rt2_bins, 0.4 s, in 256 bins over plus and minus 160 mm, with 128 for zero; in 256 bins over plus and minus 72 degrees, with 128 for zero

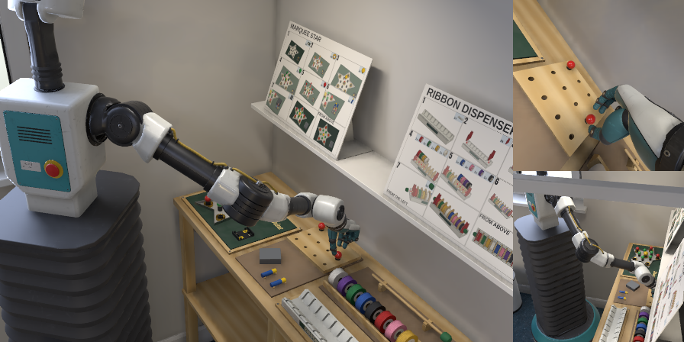R 313 -688 64, 0 -1 -100, 92 -40 1, 32, tips 15 23 124, 24 70 125, 6 71 126, -10 40 66, -22 39 60. Base. Camera -1188 -743 1160, 85 18 -49, 21 -98 1

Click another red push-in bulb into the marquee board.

0 128 127 118 129 128 128 169 128 128 128 128 128 128 128 128 128 128 128 128 128 128 128 128 128 128
